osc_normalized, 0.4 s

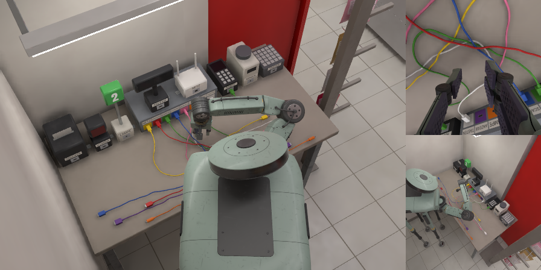R 506 149 101, 20 -1 -98, 8 100 0, 35. Base. Camera -577 99 1771, 54 2 -84, 3 -100 -1

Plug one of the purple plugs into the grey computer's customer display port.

[-0.024, -0.574, -0.020, -0.001, 0.002, -0.406, 0.42, 0.000, 0.000, 0.000]
